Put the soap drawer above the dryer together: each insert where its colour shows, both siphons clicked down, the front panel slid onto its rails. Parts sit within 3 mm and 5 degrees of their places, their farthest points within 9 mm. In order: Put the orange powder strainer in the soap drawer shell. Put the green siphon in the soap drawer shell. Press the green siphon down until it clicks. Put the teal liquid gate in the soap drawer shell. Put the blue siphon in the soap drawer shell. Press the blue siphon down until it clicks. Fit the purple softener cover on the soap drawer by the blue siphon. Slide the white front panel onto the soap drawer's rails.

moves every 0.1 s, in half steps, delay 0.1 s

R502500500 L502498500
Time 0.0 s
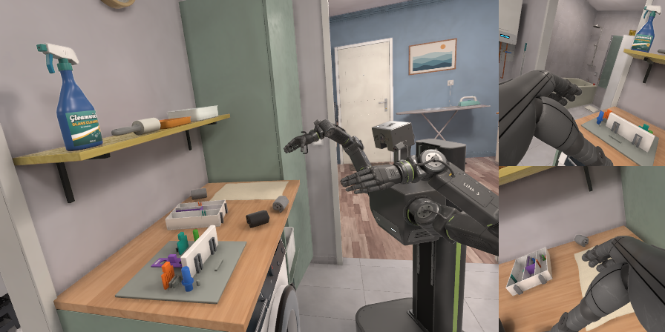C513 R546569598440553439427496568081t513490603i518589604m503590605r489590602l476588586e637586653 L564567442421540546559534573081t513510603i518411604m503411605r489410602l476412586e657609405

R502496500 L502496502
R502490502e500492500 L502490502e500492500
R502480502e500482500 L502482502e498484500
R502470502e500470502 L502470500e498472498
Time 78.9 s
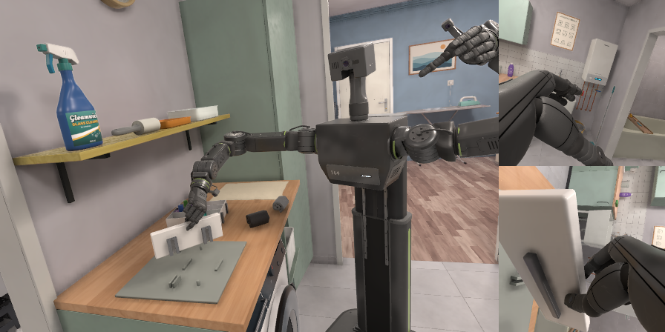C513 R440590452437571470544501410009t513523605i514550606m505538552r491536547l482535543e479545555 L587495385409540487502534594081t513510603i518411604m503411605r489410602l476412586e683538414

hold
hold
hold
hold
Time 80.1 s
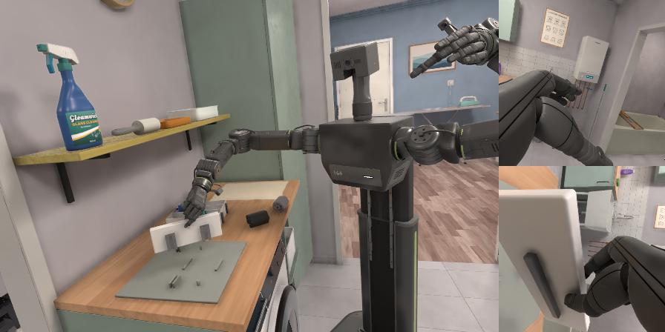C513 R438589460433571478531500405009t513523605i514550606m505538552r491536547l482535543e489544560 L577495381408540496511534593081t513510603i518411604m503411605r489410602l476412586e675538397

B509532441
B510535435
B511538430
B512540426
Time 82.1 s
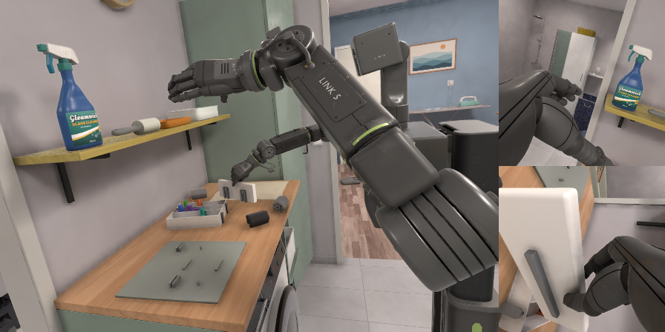C513 R476589551448571548433500426009t515523605i514550606m505538552r491536547l482535543e587544557 L474495391452540578587534536081t513510603i518411604m503411605r489410602l476412586e536538315

B504516471
Rt499510497 B503511478
B502507487
hold
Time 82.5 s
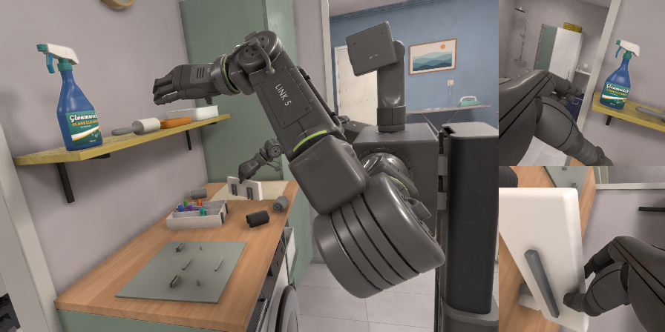C513 R482589556452571552427500432009t514523605i514550606m505538552r491536547l482535543e593544553 L468495396459540582590534529081t513510603i518411604m503411605r489410602l476412586e526538315

hold
hold
hold
hold
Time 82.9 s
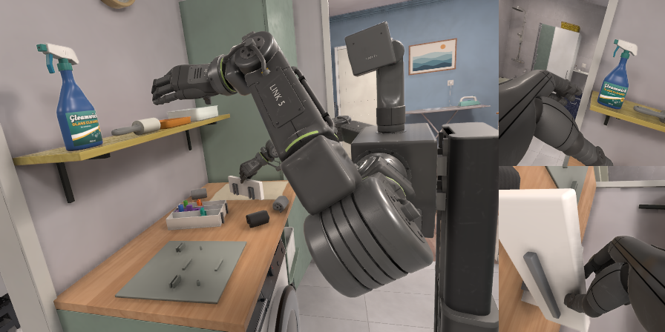C513 R482589556452571552427500432009t514523604i514550606m505538552r491536547l482535543e592544553 L468495397459540582590534528081t513510603i518411604m503411605r489410602l476412586e525538315

hold
R493500497500508500500
R485502497500516500500
R474506495500528500500
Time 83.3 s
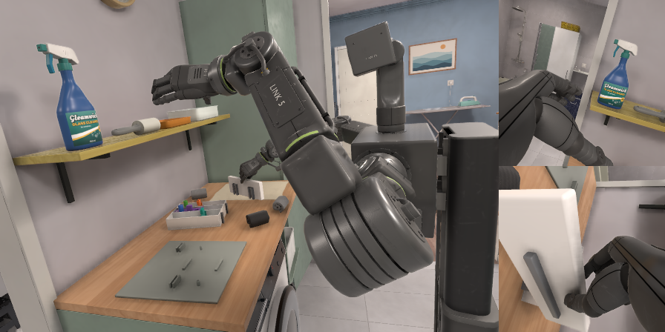C513 R482589556453571553426500433009t514523604i514550606m505538552r491536547l482535543e591544553 L468495397459540582590534528081t513510603i518411604m503411605r489410602l476412586e526538315

R464508493500538500500
R456510493500546500500
R452508494502548502500
R450506494502550502500
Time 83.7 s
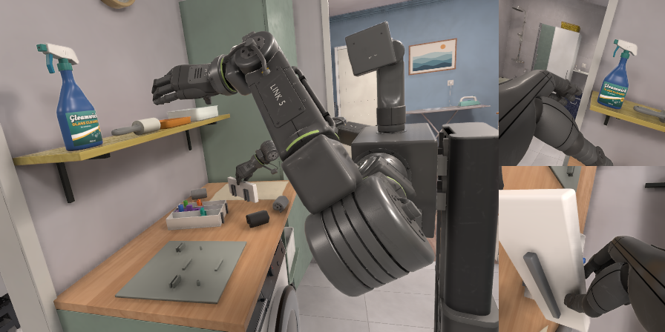C513 R476591556465571560414501449009t514523604i514550606m505538552r491536547l482535543e583546551 L468495397459540582590534529081t513510603i518411604m503411605r489410602l476412586e526538315

R452504494502550502500
R452502494500550502500
R452500494500550502500
R452500494500550502500
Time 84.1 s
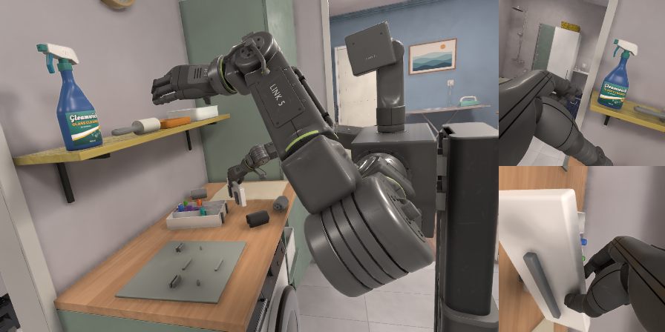C513 R469592556481571568404501473009t513523604i514550606m505538552r491536547l482535543e570548546 L468495397459540582590534529081t513510603i518411604m503411605r489410602l476412586e526538315

R452502494502550502500e408506442
R454514496502548502500e413508437
R458526495502542500500
R471532496502530500500t501510498i500491497
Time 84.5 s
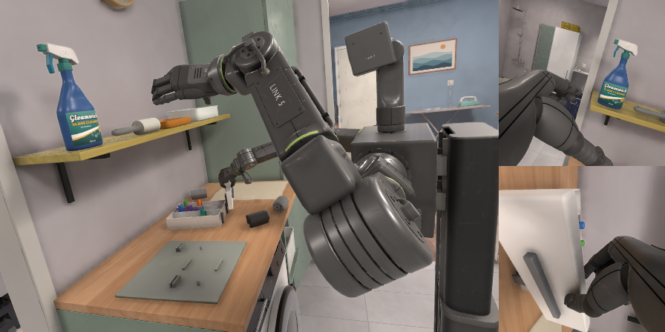C513 R462594555499571571400500499009t513523604i514550606m505538552r491536547l482535543e557549537 L468495397459540582590534529081t513510603i518411604m503411605r489410602l476412586e526538315

R485532497500520500500
R496524499
hold
hold
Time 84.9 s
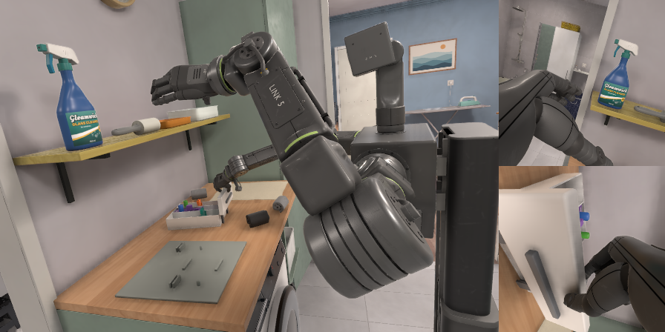C513 R459598554507571570400500510009t514523605i513550606m505538552r491536547l482535543e552552533 L467495397459540582590534529081t513510603i518411604m503411605r489410602l476412586e526538315

hold
hold
R503494505502494498500
R502492510501490496500
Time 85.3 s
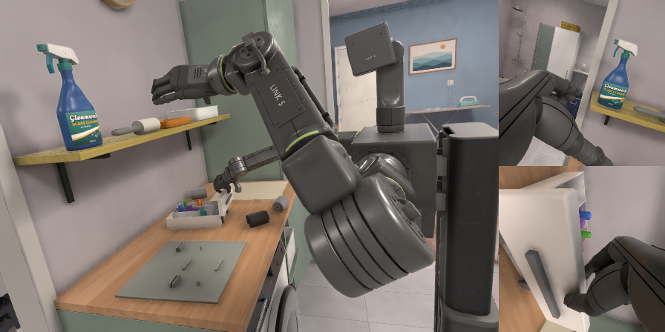C513 R459599555507571570400500510009t514523605i513550606m505538552r491536547l482535543e552552533 L468495397459540582590534529081t513510603i518411604m503411605r489410602l476412586e526538315

R502498510
R502506508499494496500
R501510504
R500508502
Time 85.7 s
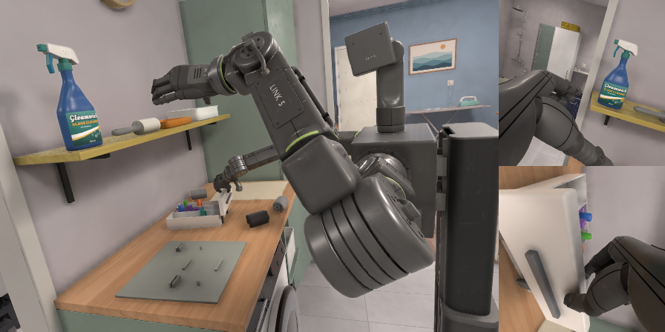C513 R459599556506570571400503506009t514523605i513550606m505538552r491536547l482535543e552552533 L468495397459540582590534528081t513510603i518411604m503411605r489410602l476412586e526538315

R500508500
R502508500
R504510499
R504510499
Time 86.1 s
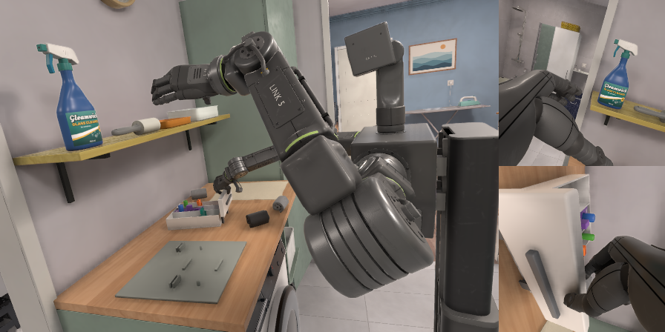C513 R458601556506571571400503505009t514523605i513550606m505538552r491536547l482535543e552553533 L468495397459540582590534529081t513510603i518411604m503411605r489410602l476412586e526538315

hold
hold
hold
hold
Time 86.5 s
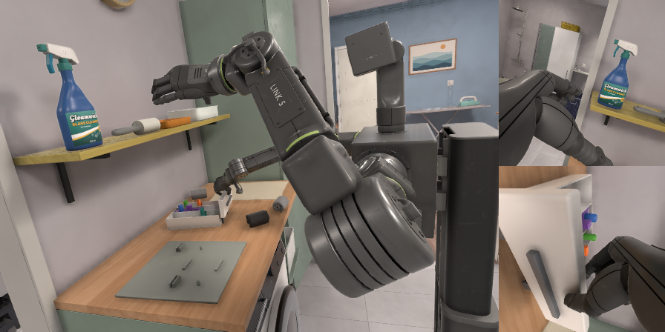C513 R458602556506571571400503505009t514523605i513550606m505538552r491536547l482535543e552553533 L468495397459540582590534528081t513510603i518411604m503411605r489410602l476412586e526538315

R502500502
hold
R502502502
R502510502t500510497
R504520501
R504530501
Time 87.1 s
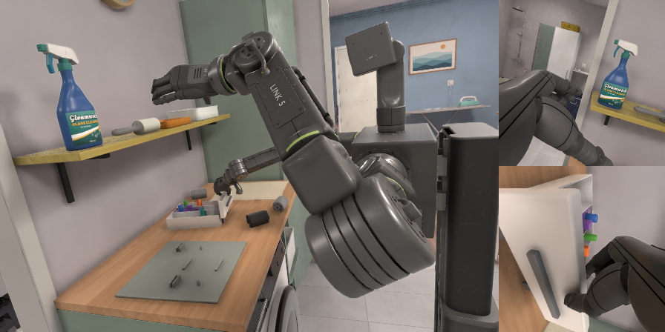C513 R458603556506570571400503505009t513523604i513550606m505538552r491536547l482535543e552554533 L468495396459540582590534529081t513510603i518411604m503411605r489410602l476412586e526538315

R504536501
R502542502
R502544502
R502542502
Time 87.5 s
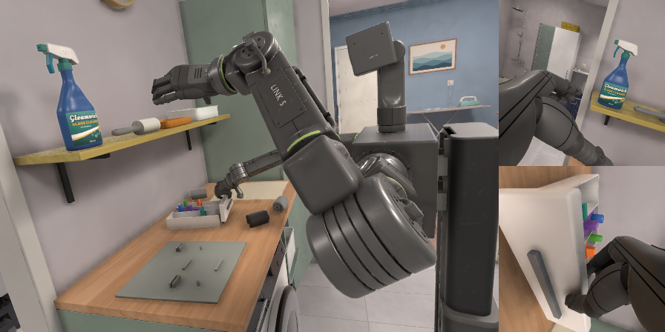C513 R458608556506570571400503506009t512523604i513550606m505538552r491536547l482535543e551557532 L468495396459540582590534529081t513510603i518411604m503411605r489410602l476412586e526538315

R502538502
R502528502
R502518502
hold
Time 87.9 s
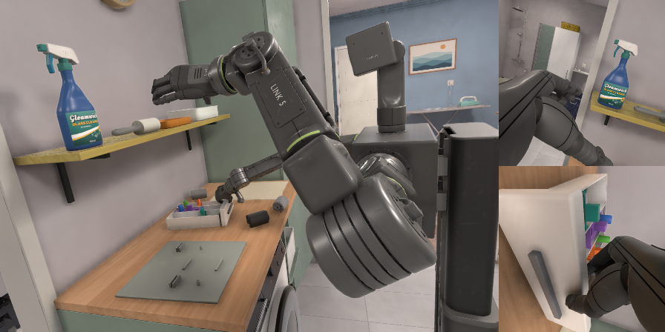C513 R458612556506570571400503506009t512523604i513550606m505538552r491536547l482535543e551559531 L468495396459540582590534529081t513510603i518411604m503411605r489410602l476412586e526538315

hold
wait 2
R502508502
R502510502
R502512502
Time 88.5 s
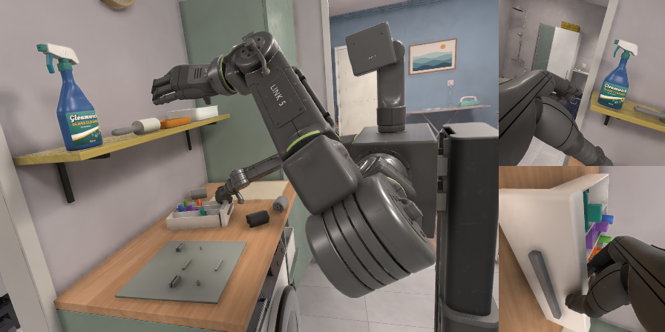C513 R458613556506570571400503505009t512523604i513550606m505538552r491536547l482535543e551560531 L468495396459540582590534529081t513510603i518411604m503411605r489410602l476412586e526538315

hold
hold
hold
Rt502508498i501493498
R502508502t501503500i501498500
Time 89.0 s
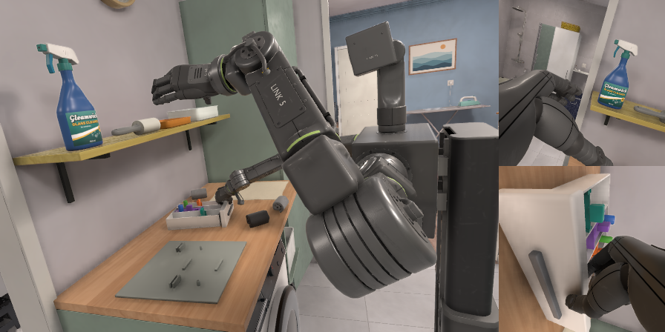C513 R458613556506570571400503506009t512523604i513550606m505538552r491536547l482535543e551560531 L468495396459540582590534529081t513510603i518411604m503411605r489410602l476412586e526538315

R504506501t500499500i500501500
R505504503t500499500i500501500
R503498503t500498500i499502500
R504492501t500498500i499502500
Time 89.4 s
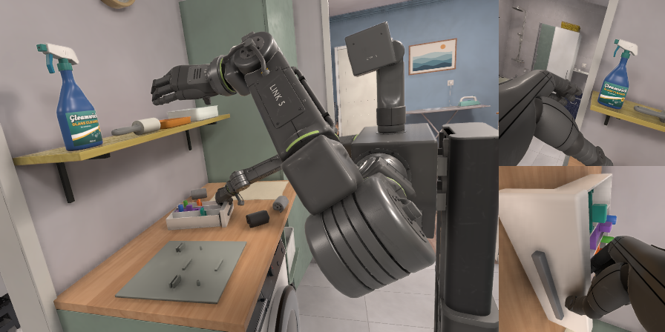C513 R458614556506571571400503505012t511521604i513552606m505538552r491536547l482535543e551560531 L467495397459540582590534529081t513510603i518411604m503411605r489410602l476412586e526538315

R504480501t501494500i500507500m500500501r500500501l500500501
R504466499t501490500i500513499m500500502r500499504l500499503e498476502
R502442502t501487500i500516499m500499506r500499503l500499502
R502422502t501492500m500500505r500499505l501498504
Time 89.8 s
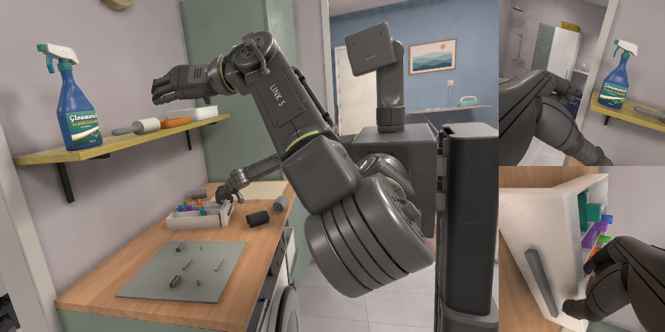C513 R458610556506571571400503505027t512512604i513564605m505538555r491535550l482534545e551557532 L468495396459540582590534529081t513510603i518411604m503411605r489410602l476412586e526538315

R502408502t500497500i500506500m500500505r500499504l500500503
R502404500m500500504r500499504
R504418499t500501500m500499504r500500502l500500501
R504436499l500500501
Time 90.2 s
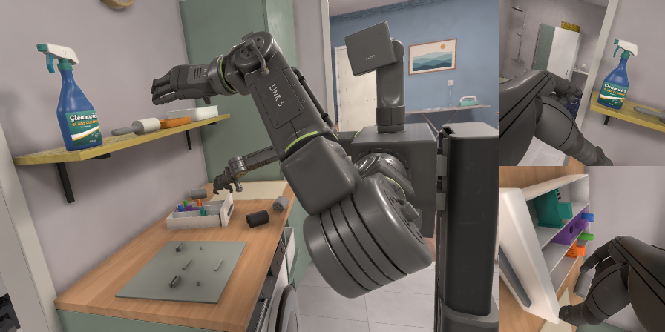C513 R458596556506571571400503505033t513508604i513570605m505537561r491533555l481534548e552551533 L468495397459540582590534529081t513510603i518411604m503411605r489410602l476412586e525538315

R504460501r500500501
hold
Rl501500501
hold
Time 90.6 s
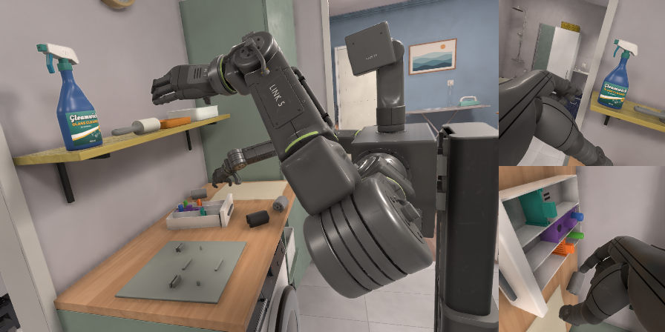C513 R458592556506571571400503505032t513509604i513570605m505537562r491534555l482534549e553549534 L468495397459540582590534529081t513510603i518411604m503411605r489410602l476412586e525538315

hold
Rl500499500
hold
hold
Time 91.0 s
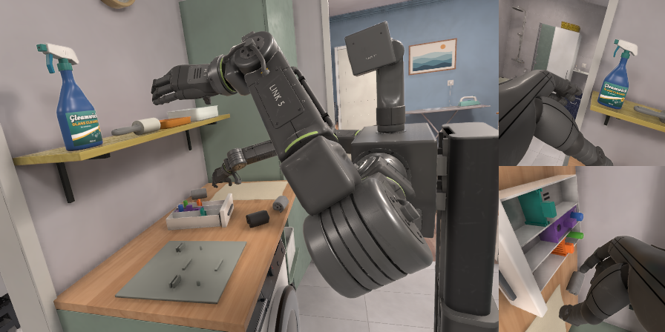C513 R458592556506571571400503505032t513509604i513570605m505537562r491533556l482533550e553548534 L468495397459540582590534529081t513510603i518411604m503411605r489410602l476412586e525538315

Rl500500501
hold
hold
hold
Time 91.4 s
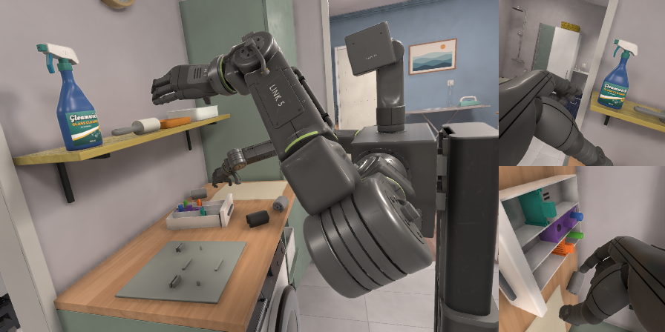C513 R458592556506571571400503505032t513509604i513570605m505537562r491533556l482533550e553548534 L468495397459540582590534529081t513510603i518411604m503411605r489410602l476412586e525538315

done
